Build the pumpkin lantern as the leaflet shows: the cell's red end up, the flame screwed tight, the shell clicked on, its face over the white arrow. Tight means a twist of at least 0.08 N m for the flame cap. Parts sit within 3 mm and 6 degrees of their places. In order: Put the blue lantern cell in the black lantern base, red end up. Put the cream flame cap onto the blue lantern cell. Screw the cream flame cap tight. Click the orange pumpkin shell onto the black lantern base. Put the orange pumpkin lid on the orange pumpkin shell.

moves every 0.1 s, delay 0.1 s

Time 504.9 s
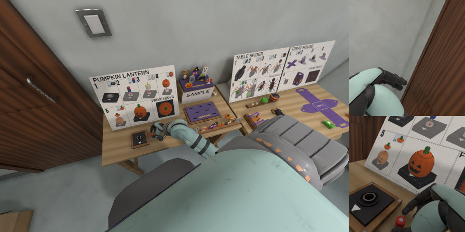C557 R474650318452584476454499589015t513520605i513559605m505537562e567622267 L390502256458538582589500545080t513510603i518411604m503411605e417494160 E468554

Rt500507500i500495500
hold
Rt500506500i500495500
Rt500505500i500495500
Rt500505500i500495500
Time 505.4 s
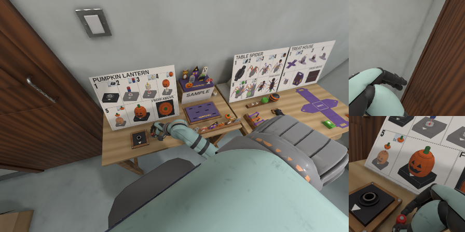C557 R474650318452584476454499589006t513527605i513554605m505537562e567622267 L390502256458538582589500545080t513510603i518411604m503411605e417494160 E468554

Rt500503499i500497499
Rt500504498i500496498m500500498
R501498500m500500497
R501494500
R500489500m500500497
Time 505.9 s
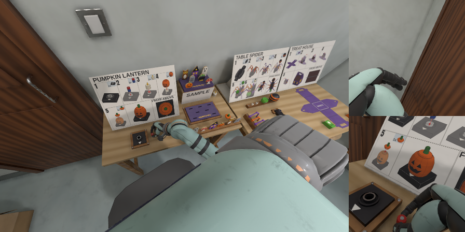C557 R474650318452584476454499589004t513528605i513552605m505537561e567622266 L390502256458538582589500545080t513510603i518411604m503411605e417494160 E468554

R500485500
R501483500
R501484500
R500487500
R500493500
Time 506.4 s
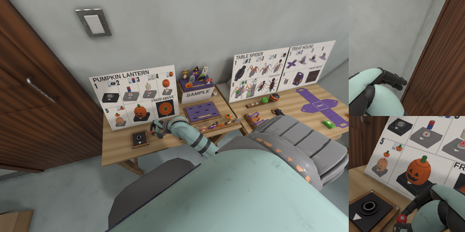C557 R474643318452584476454499589004t513528604i513552605m505537558e566622267 L390502256458538582589500545080t513510603i518411604m503411605e417494160 E468554

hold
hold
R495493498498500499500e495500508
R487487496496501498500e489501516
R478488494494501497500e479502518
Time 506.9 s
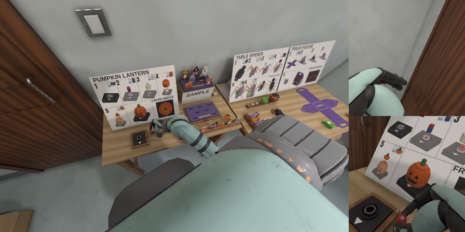C557 R473640317452584475454501589004t513528604i513552605m505537558e565622269 L390502256458538582589500545080t513510603i518411604m503411605e417494160 E468554

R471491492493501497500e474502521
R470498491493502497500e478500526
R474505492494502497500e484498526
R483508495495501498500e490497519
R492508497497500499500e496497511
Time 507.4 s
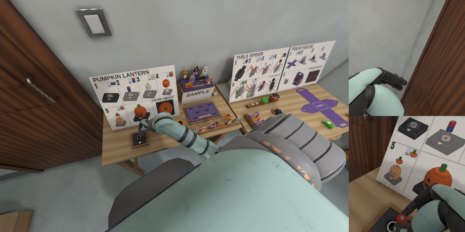C557 R459638313456583466458514590004t513528604i513552605m505537558e554622281 L391502256458538582589500545080t513510603i518411604m503411605e418494160 E468554

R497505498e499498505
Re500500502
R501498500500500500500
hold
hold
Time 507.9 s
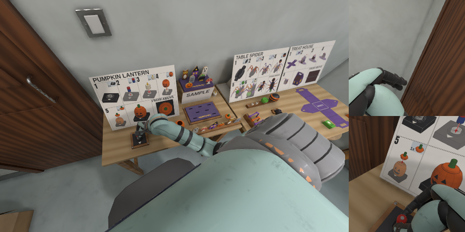C557 R457641312457583464458517589004t513528604i513552605m505537558e553622284 L390502256458538582589500545080t513510603i518411604m503411605e417494160 E468554

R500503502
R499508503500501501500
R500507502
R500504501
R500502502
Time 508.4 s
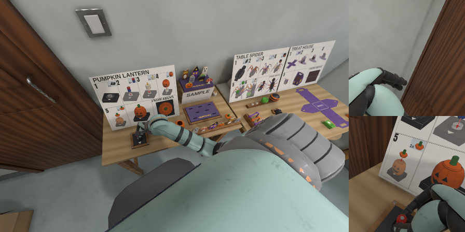C557 R456644313456583464459517589004t513528604i513552605m505537558e554622284 L391502256458538582589500545080t513510603i518411604m503411605e418494160 E468554

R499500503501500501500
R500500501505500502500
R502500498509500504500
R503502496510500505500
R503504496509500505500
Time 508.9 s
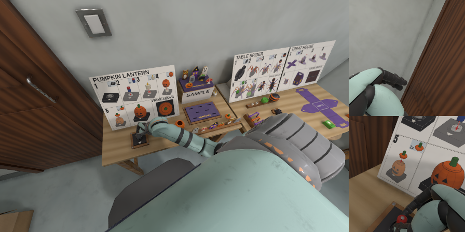C557 R456645314454584470458509590005t513528604i513552605m505537558e555622283 L391502256458538582589500545080t513510603i518411604m503411605e418494160 E468554

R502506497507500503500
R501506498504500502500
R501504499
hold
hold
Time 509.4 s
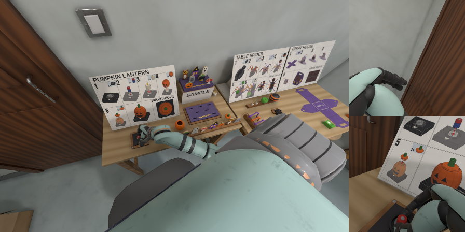C557 R456648313449584479458497591004t513528604i513552605m505537558e559622279 L391502256458538582589500545080t513510603i518411604m503411605e417494160 E468554

Rt499503499i500498499
R500499500500499500500t500501500i500499500
Rt500499500i500501500
R501498501t500498500i500501500
R504493502t500498500i500502500
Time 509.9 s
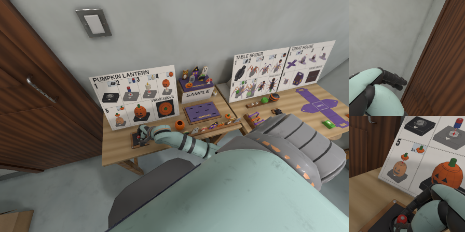C557 R456648313450584479457497590005t513527604i513553605m505537558e559622280 L391502256458538582589500545080t513510603i518411604m503411605e417494160 E468554

R507487502t500497500i500503500
R508484502t500495500i500504500m500500501
R507485503t500495500m500500502
R505491502m500499503
R502496500
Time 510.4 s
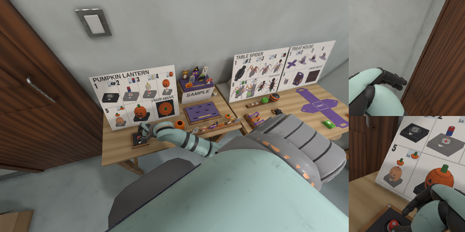C557 R459642314450584479457497590013t513522604i513557605m505537559e561622280 L390502256458538582589500545080t513510603i518411604m503411605e417494160 E468554

Ri500501500m500500502
hold
hold
Rt500496501i500505501m500500504
Rt500487502i500514502m499504520
Rt500477500i502521501m498524537
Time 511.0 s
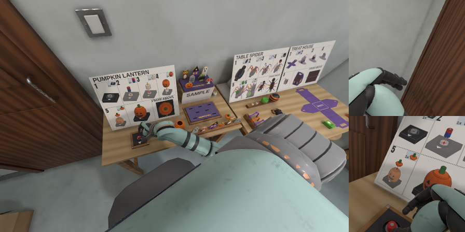C557 R460642314450584479457497590016t513520605i513560605m505536563e561622280 L391502256458538582589500545080t513510603i518411604m503411605e417494160 E468554

Rt500474498i505524498m498544537
Rt500481497i505517497m499544522
Ri503509498m500532507
Rm500516500
hold
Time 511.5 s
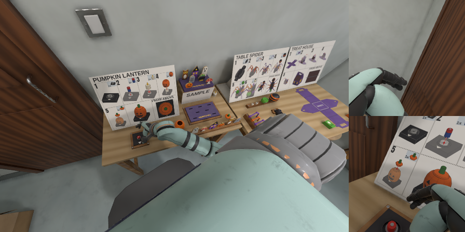C557 R460642314450584479457497590081t513491603i518589604m503585606e561622280 L391502256458538582589500545080t513510603i518411604m503411605e417494160 E468554

hold
R506490503501501499500t500501501i500499501m500499500
R513481507501501498500t500502501i500497501m500497500e506497506
R522477511501502497500e512496508
R531476515502503496500i500497501m500498500e517495507
